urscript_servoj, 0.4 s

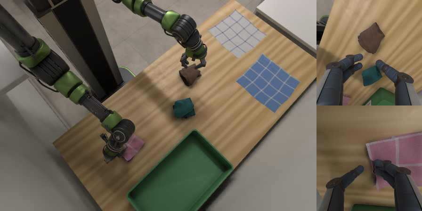R joints -9 7 66 -46 -82 -74, 482 -249 807, 0 -9 -100, -6 99 -9, 24, tips 0 -21 145, 12 20 147, -12 21 147. L joints 6 -15 113 164 62 26, 428 284 943, 0 0 -100, 88 48 0, 30, tips 0 24 146, 12 -23 147, -12 -23 146. Torso joints 784. Base. Camera 675 -167 1750, -24 23 -94, 68 74 1
servoj([-0.1560, 0.1216, 1.1566, -0.7949, -1.4316, -1.2951]) # right
rq_move(206) # right
set_thumb([0.000, -0.021, 0.145]) # right
set_index([0.012, 0.020, 0.147]) # right
set_middle([-0.012, 0.021, 0.147]) # right
servoj([0.1025, -0.2557, 1.9741, 2.8574, 1.0754, 0.4468]) # left
rq_move(195) # left
set_thumb([0.000, 0.024, 0.146]) # left
set_index([0.012, -0.023, 0.147]) # left
set_middle([-0.012, -0.023, 0.146]) # left
set_torso([0.784])
set_base([0.000, 0.000, 0.0000])

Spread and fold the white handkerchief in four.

servoj([-0.1119, 0.1045, 1.2058, -0.8003, -1.4234, -1.3472]) # right
set_middle([-0.012, -0.023, 0.147]) # left
set_base([0.000, 0.000, -0.0001])
